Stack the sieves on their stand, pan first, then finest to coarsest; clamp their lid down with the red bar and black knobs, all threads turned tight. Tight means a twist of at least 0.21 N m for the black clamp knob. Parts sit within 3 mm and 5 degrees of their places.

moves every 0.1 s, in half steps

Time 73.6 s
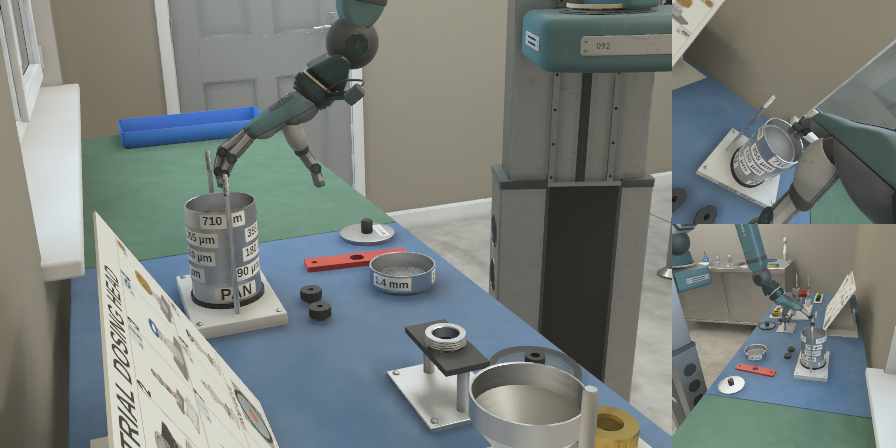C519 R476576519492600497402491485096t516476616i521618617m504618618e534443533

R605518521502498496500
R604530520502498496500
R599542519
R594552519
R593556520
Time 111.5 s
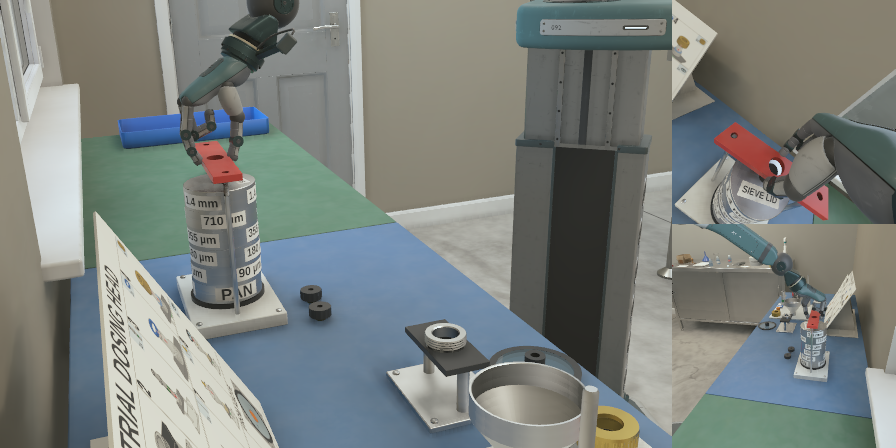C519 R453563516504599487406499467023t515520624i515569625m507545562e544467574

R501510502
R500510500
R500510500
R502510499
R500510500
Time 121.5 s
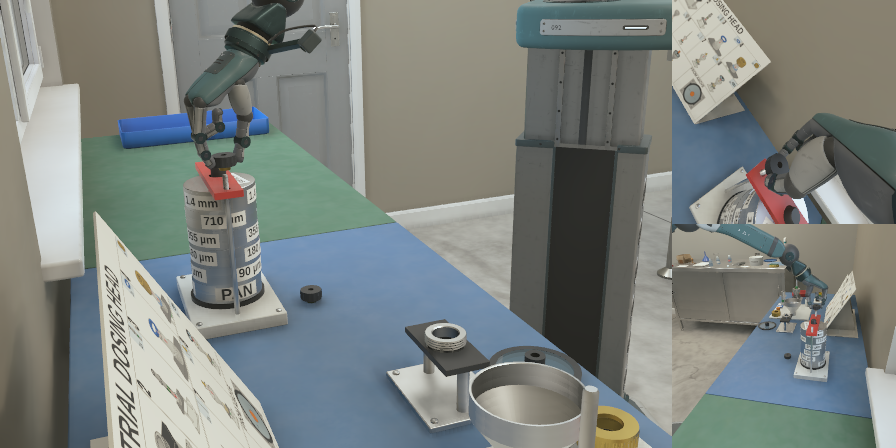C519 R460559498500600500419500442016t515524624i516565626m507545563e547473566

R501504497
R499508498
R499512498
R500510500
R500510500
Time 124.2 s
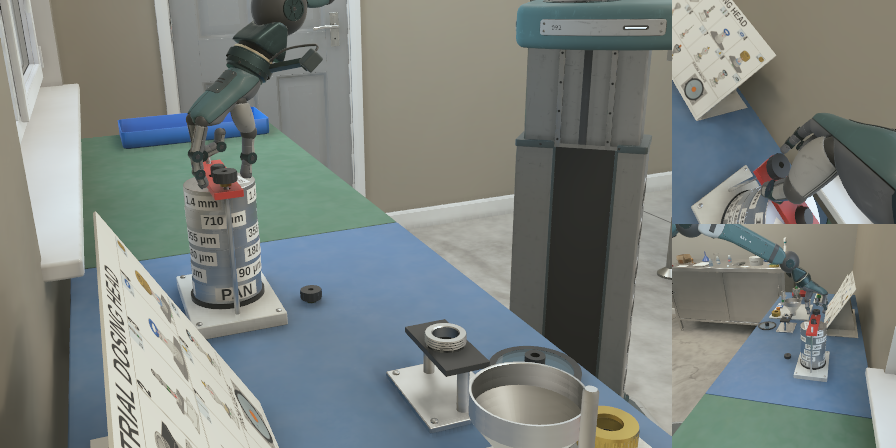C519 R460565498500600500419500441039t515509625i515583626m507543567e546477565

Rt500490500m499500506
Rm499500505
Rm500500505
R509498506m500500503
R530498521t500501500
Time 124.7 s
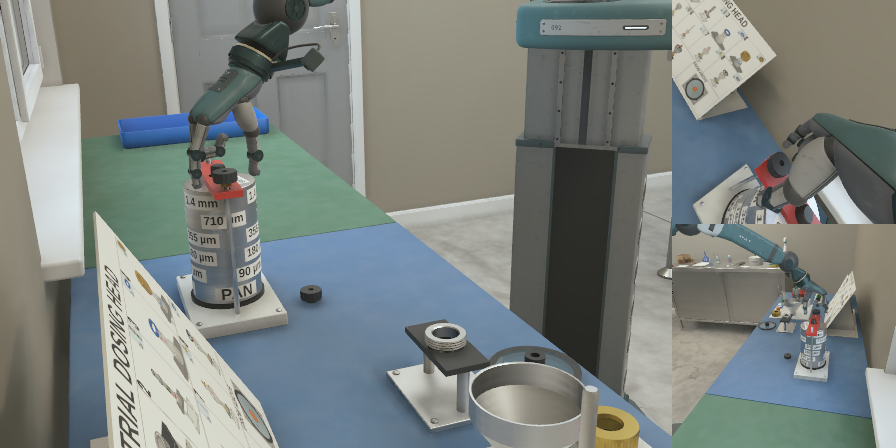C519 R461565499500600500419500441048t515504625i515590626m506543574e547476566

R537498531
R521498532
R504502528502502499500i500499500
R506502527i499494500
R517500525i499491500
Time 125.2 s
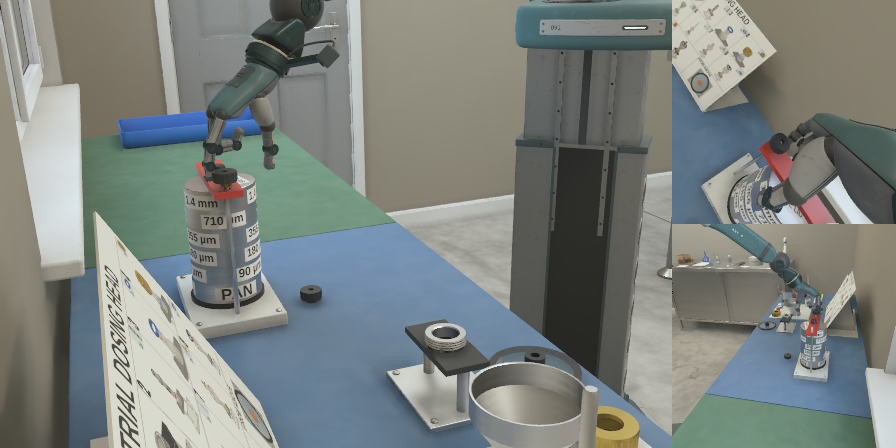C519 R465565506500600500418500442051t515504625i514597624m506543574e548465568

R525502517i500489501
R532500505i502487501
R532500491500496500500i503488502
R528500477500494500500i504492501
R518502466502494499500
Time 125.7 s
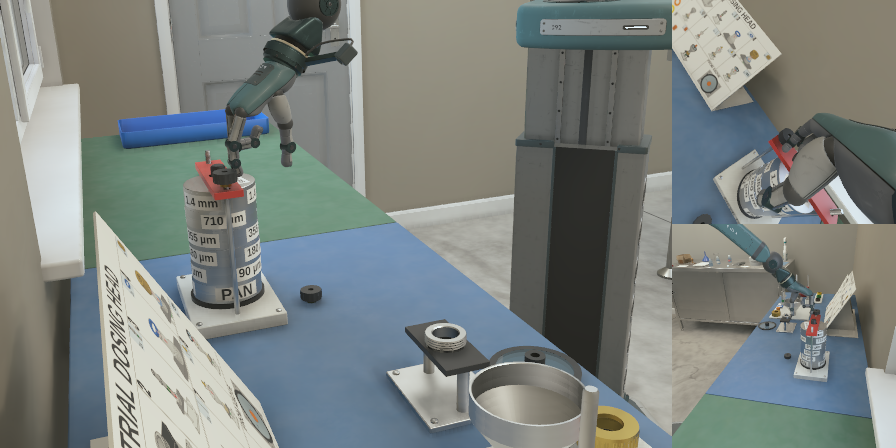C519 R472564506500600500419500441043t515504625i515580625m506543574e550460569

R508504466502494499500i503502500
R493502471i502506500
R483502475i501509500
R476502482i500510500
R471502495500502500500i499511500
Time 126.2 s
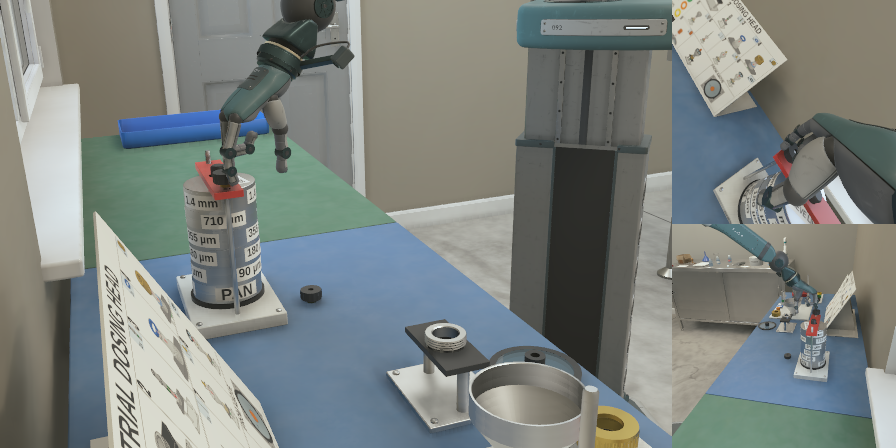C519 R469565500500600501421501439044t515505625i518584626m506543574e550466566

R469500508500504500500i499510500
R473500518500504500500i497508499
R482502527500506500500i496503499
R493502529i497499500
R506500527i497496500
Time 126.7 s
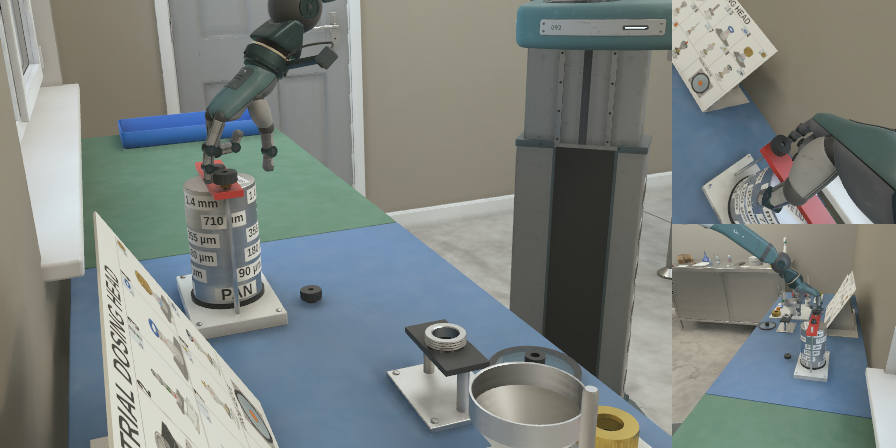C519 R465565505500600500418500442051t515505625i515597625m506543574e548467568

R517500522500502500500i498494501
R524500515i499491501
R529500505500498500500i501489501
R531500492500496500500i503488502
R531500477500494500500i504489501
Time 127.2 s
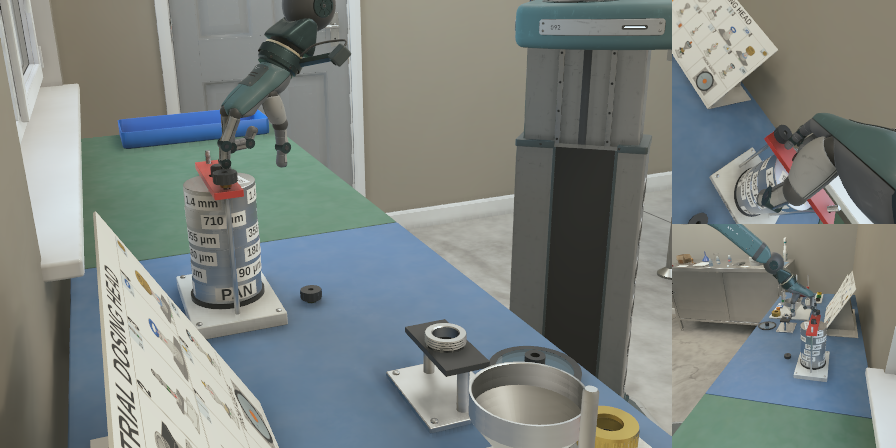C519 R470565509500600499418500443046t515505625i512587625m506543574e550461569

R525502465501492502500i504494501
R511504459503492501500i504500500
R495502467i503505500
R482502476i502508500
R475500483500500500500i500509500
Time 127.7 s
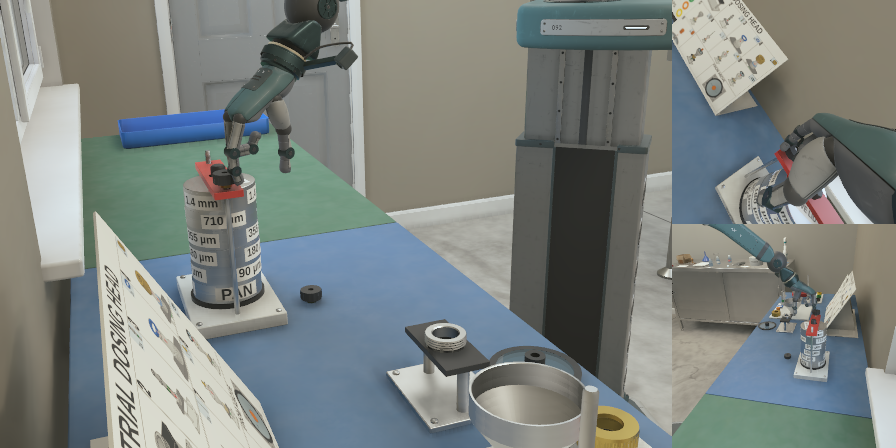C519 R471565501500600501421500439043t515505625i518581626m506543574e550464566

R470500494500502500500i499510500
R468502507500504500500i499511500
R472500519500506500500i496509499
R483500528
R494500528500504500500i496499499
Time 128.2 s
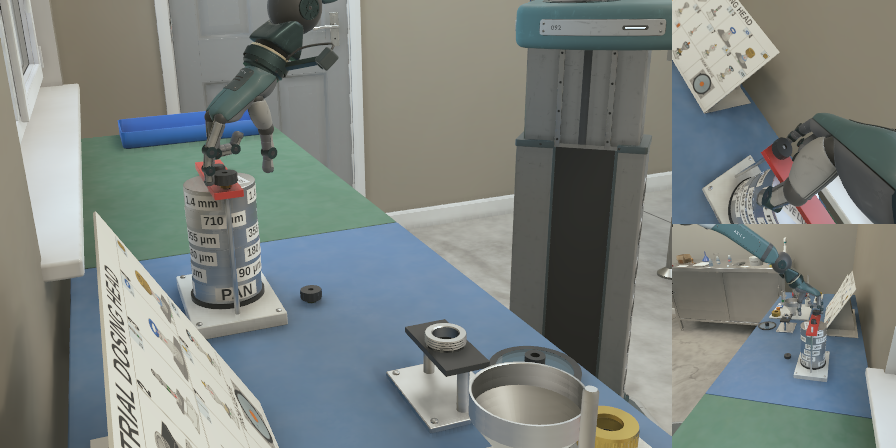C519 R465565504500600501419500441050t515505625i516596625m506543574e548468567

R507500524i498496500
R516500521500502500500i499494501
R524500515i500492501
R530500506500498500500i501490502
R532500493500496500500i503488502
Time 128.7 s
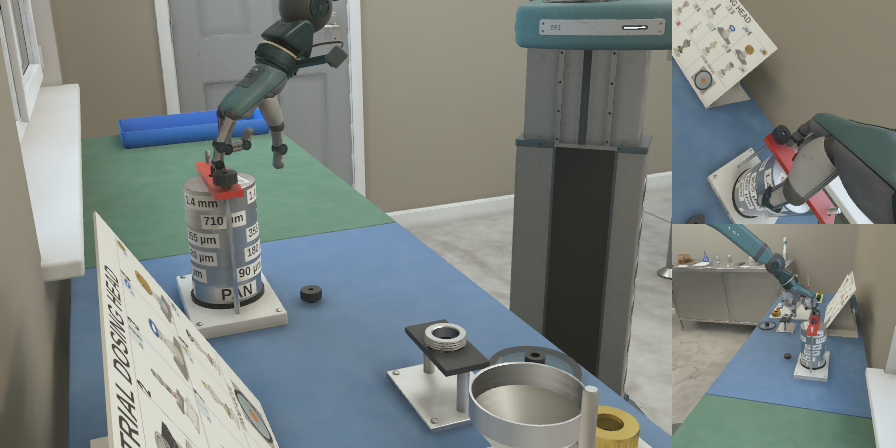C519 R468565509500600500418500443049t515505625i511594624m506543574e549462569

R531500477500494500500i504488502
R523502463i504493501
R511504459502492499500i504499500
R497504466i503505500
R489502476i502508500
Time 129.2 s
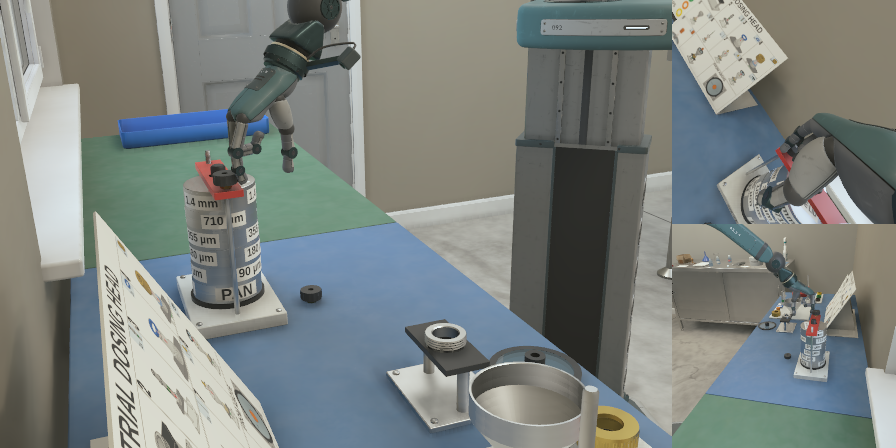C519 R472565502500600500420500439042t515505625i517579626m506543574e551463567

Ri501510500
R495500496i499511499
Ri499509499
Ri499508499
Ri498508499
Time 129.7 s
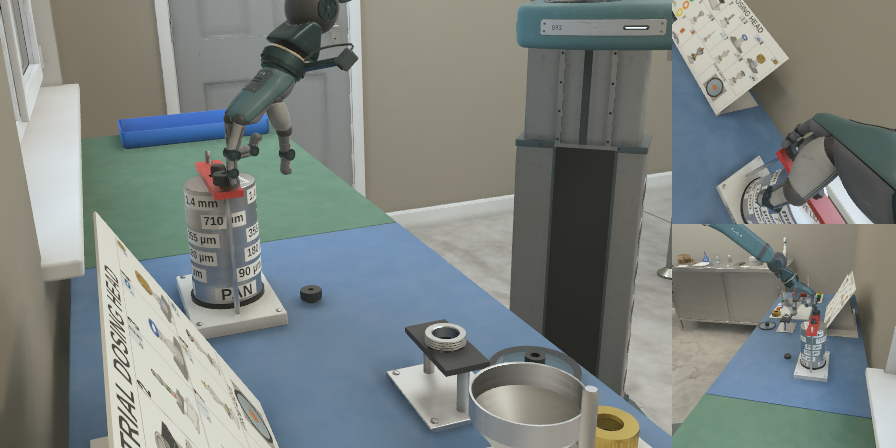C519 R471566501500600501421501439047t515505625i518588625m506543574e550465566

R494498499
R488498496i497506499
R477498494498502501500
R469500501i496503500
R472500512500504500500i496501500
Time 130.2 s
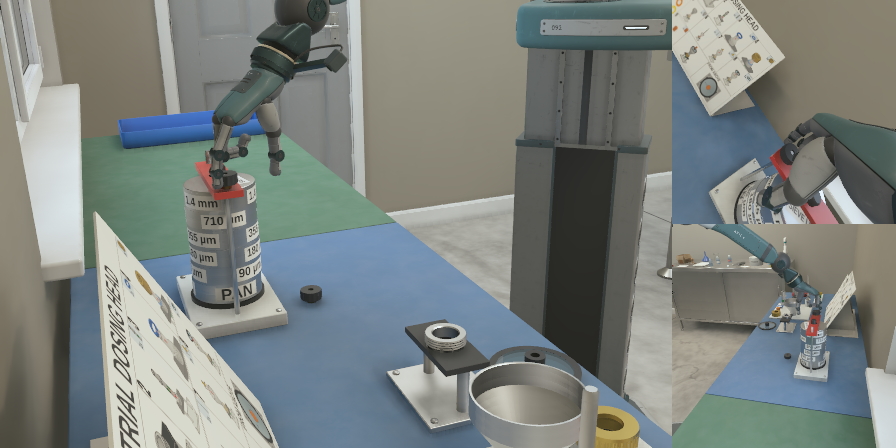C519 R467566501500600500420500440050t515505625i515595625m506543574e549468566

R480498520500504500500i497498500
R488500525500504500500i499496500
R499500527500504500500i500495500
R510500527i501494501
R520500520i501493501
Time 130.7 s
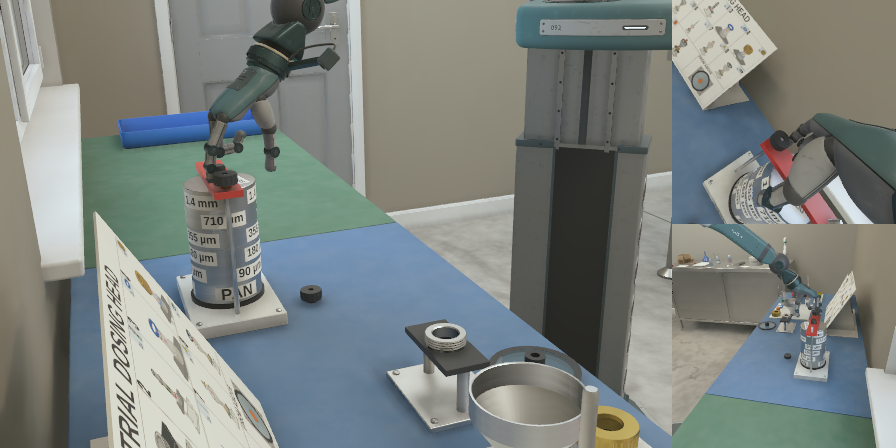C519 R466566507500600500418500443050t515505625i513596624m506543574e548466569

R528500510i502491501
R531500499500498500500i503490502
R532500486500496500500i504490502
R526500471500494500500i504493501
R518502462503492501500i504498500
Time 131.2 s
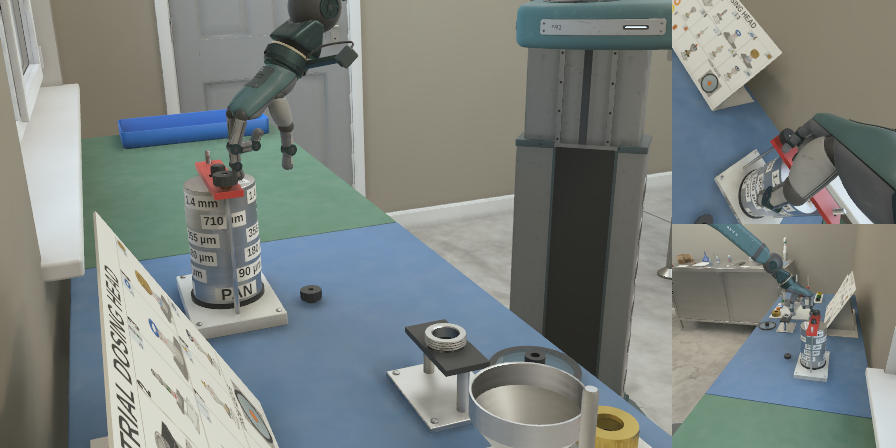C519 R472566506500600500419500441042t515504625i515579626m506543574e550461569

R505502463i503504500
R490502471500496500500i502508500
R480502477i501510500
R472502487500500500500i500512500
R468500499500502500500i499512499
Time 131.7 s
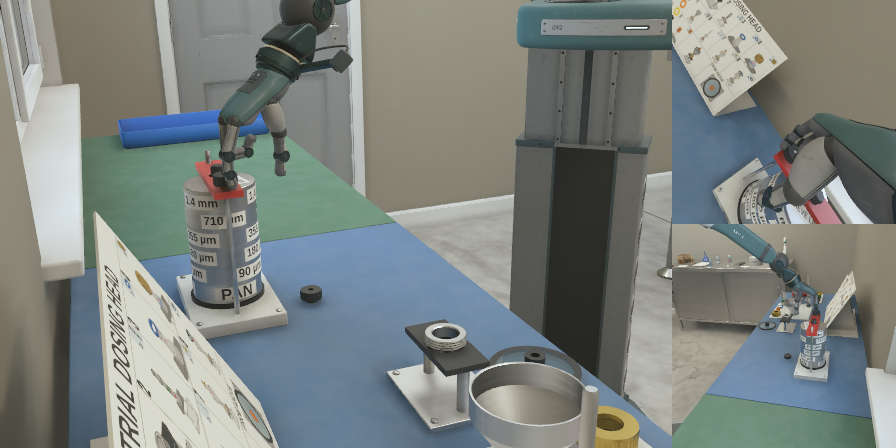C519 R469566500500600501421500439045t515505625i519586626m506543574e550467566

R469500511500504500500i499511499
R469500523500506500500i498506499
R472498530500508500500
R492498532i497499500
R512500533500504500500i497496500
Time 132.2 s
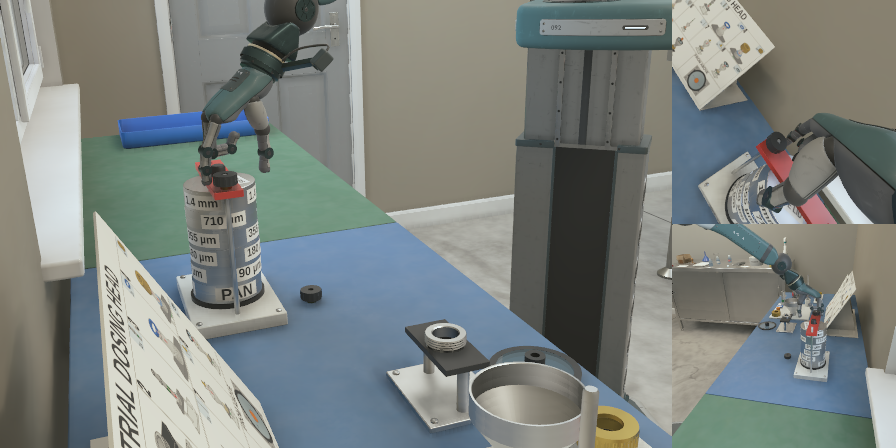C519 R464566507500600500418500443049t515505625i516594625m506543574e547468568

R529500529i498495500
R538498518500498500500
R542498501500496500500
R538500485500494500500
R528502470500494500500
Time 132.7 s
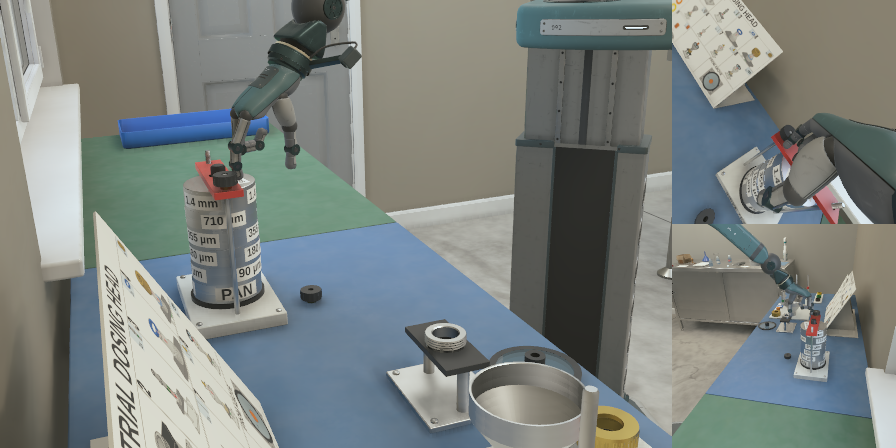C519 R473566508500600500419500441047t515505625i515589625m506543574e551459569

R517500460500494500500i501500501
R498500458502494499500
R483500461
R471500471
R462500482498502501500
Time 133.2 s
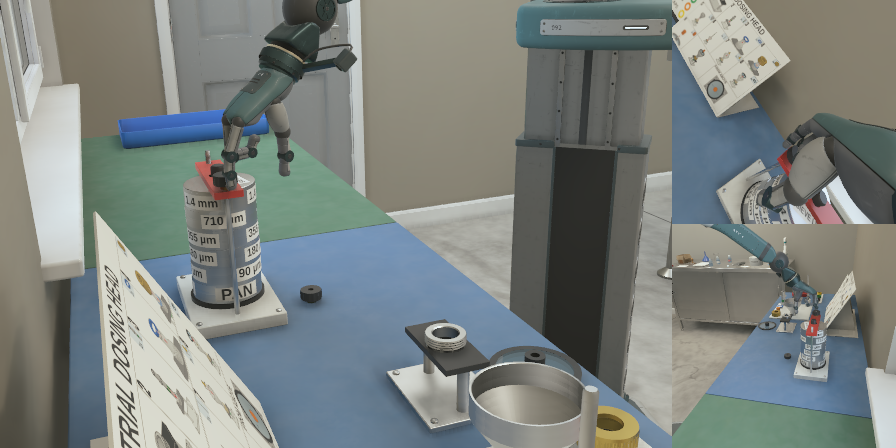C519 R470566498500600501421501439047t515504625i515589626m506543574e550466565

R458500499498504501500
R461500514500506500500
R476500514
hold
hold
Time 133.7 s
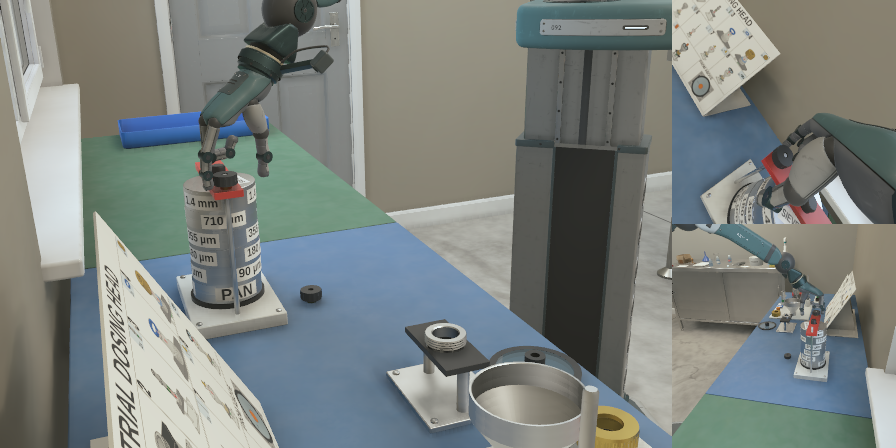C519 R463566500500600500419501441047t515504625i515589626m506543574e547472566

hold
R492500496t500503500
R486500493t500511500i500491500
R483500489t500511500
R485500488t500510500i500491499
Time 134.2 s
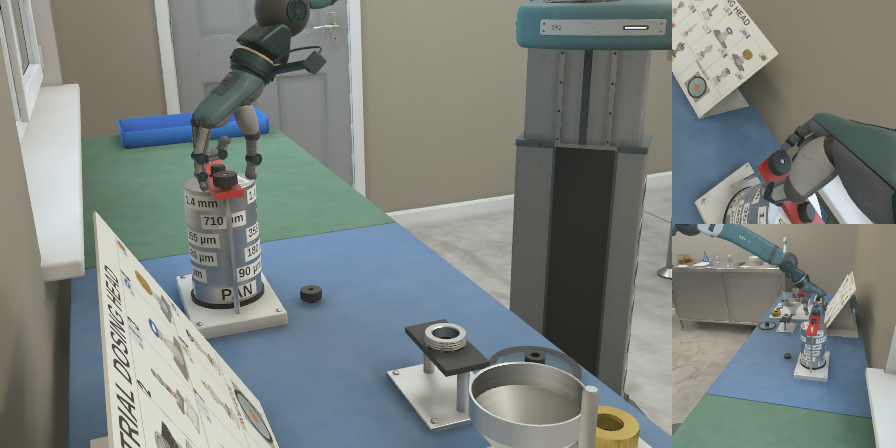C519 R460566498500600500419501441034t515514625i515581626m506543574e547476566

R491500494t500509500i500490500
Rt500509500i500489500
R500500500t500500499i500497500
Rt500506499i500492499m500500498
Rt500508500m500500501
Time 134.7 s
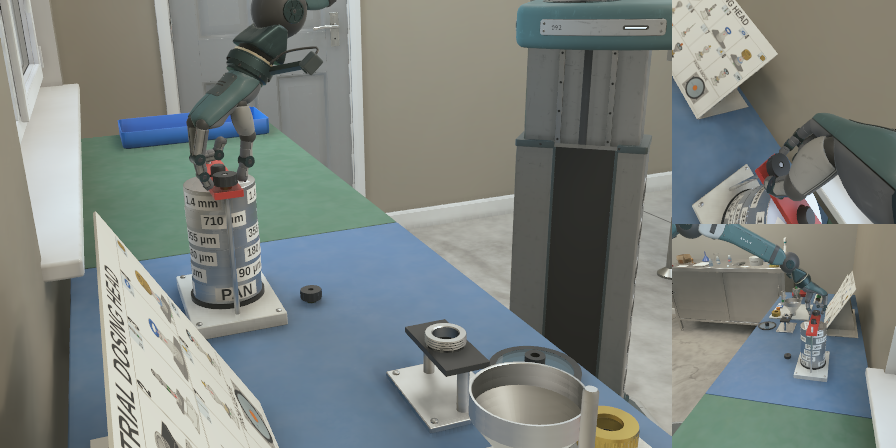C519 R460566498500600500419500441019t515522624i516570625m506543573e546478565

Rt500510500i500490500m500500501
Rt500497500i500496500m500500501
Rt500504499i500496499
Rt501510497i501490497m500500497
Rt501512497i501491497
